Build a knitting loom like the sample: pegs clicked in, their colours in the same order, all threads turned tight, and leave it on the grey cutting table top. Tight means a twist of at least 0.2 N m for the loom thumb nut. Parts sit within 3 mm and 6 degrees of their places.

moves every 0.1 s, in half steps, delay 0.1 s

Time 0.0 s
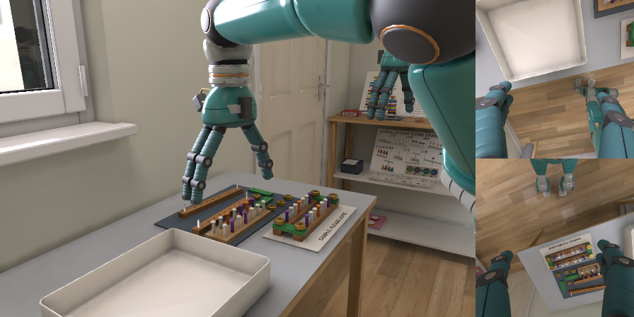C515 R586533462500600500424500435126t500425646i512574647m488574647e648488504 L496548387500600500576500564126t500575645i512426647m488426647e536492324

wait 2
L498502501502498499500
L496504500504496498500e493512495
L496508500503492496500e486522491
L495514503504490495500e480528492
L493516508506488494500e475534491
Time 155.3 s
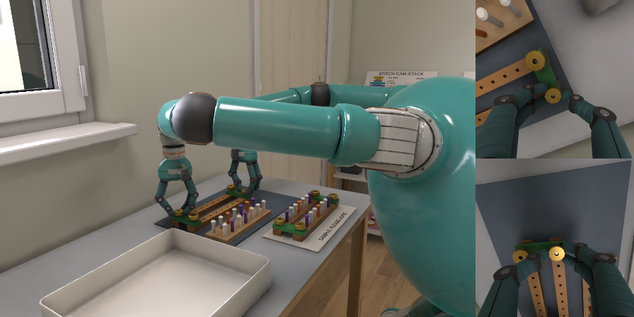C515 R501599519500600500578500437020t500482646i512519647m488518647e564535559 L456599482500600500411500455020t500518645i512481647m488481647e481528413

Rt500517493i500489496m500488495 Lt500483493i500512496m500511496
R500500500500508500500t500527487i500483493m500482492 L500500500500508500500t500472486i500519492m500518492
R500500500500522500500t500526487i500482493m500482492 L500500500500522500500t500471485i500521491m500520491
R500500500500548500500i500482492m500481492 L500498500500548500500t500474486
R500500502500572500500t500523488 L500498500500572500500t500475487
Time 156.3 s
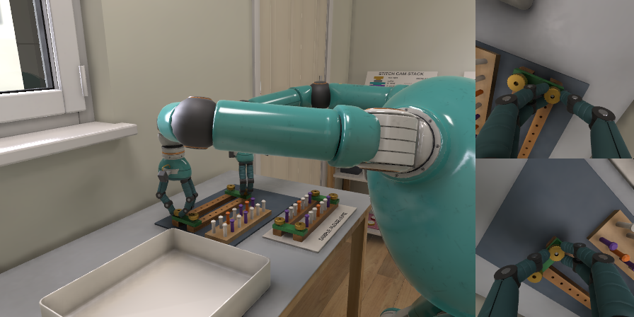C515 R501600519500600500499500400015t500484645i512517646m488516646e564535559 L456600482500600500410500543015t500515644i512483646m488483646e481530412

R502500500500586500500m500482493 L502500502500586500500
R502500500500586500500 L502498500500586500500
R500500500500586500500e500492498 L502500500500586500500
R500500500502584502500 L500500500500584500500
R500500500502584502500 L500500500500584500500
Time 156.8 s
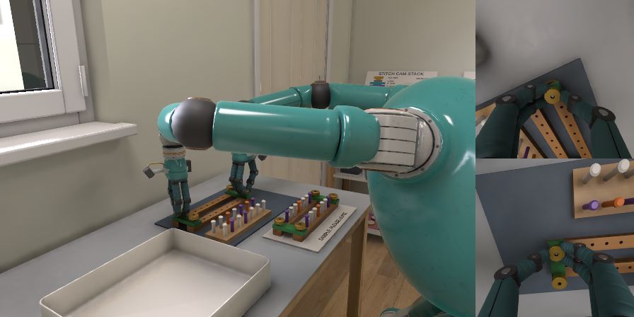C515 R501600519500600500426500432015t500484645i512517646m488516646e564533559 L456599482500600500469500595015t500515644i512483646m488483646e481530412

R502500500500586500500 L502502500498586500500
R502500500500586500500 L502500500500586500500
R502500500500586500500e500494500 L502498498500586498500
R500500500500582500500 L502498498500582498500
R500500500500564500500 L500500498500564500500
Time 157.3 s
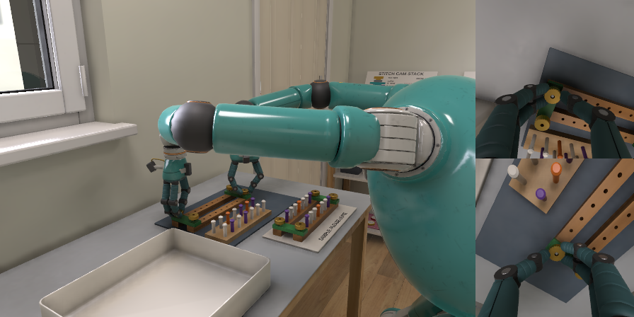C515 R501600518500600500400500506015t500485645i512517646m488517647e564533559 L457600482500600500547500588015t500515644i512484646m488483646e481532412

R500500502500542500500t500522489 L500500498500542500500
R500500502500522500500 L500498498500522500500
R500500502500508500500
L498500500
hold
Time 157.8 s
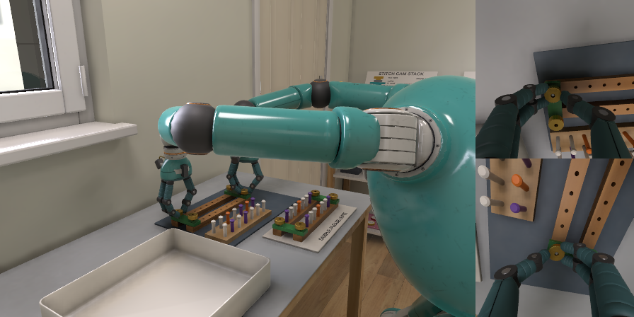C515 R501600518500600500406500533015t500484645i512517646m488517647e564533559 L457600482500600500569500572015t500515644i512483646m488485646e480532412

Lt500477489m500516493
hold
R502500502502504500500 L500498498500504500500
R502500502502518500500 L500498498500518500500
R500500502500530500500 L500500498500530500500
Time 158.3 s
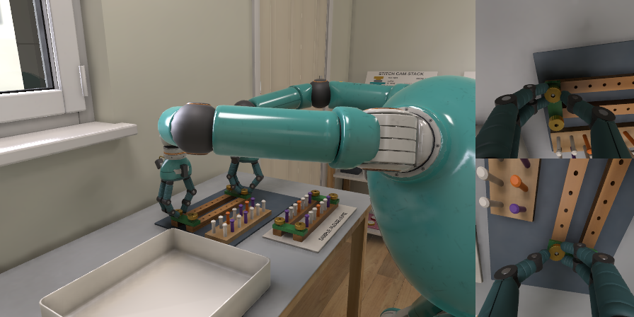C515 R501600518500600500408500538015t500485645i512517646m488517647e564533559 L457600482500600500573500568015t500516645i512483646m488485646e480532412

R500500502500536500500e500494500 L500500498500536500500
R500500502500538500500 L502500498500538500500t500477489m500514494
R500500500500530500500 L502498498500530500500
R500500500500520500500 L500498500498520500500
R500500502500510500500t500521490m500484493 L500500500
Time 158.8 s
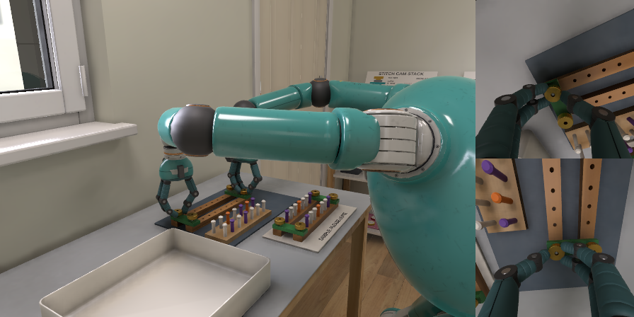C515 R501600518500600500422500562015t500484645i512517646m488515646e564532559 L457600482500600500589500546014t500516645i512482646m488486645e480533412

R500500502 L502500500500504498500t500478490m500513495
hold
L500500500500502500500
Lm500512495
hold
R500500500500506500500 L502498498500504500500t500479490i500520492
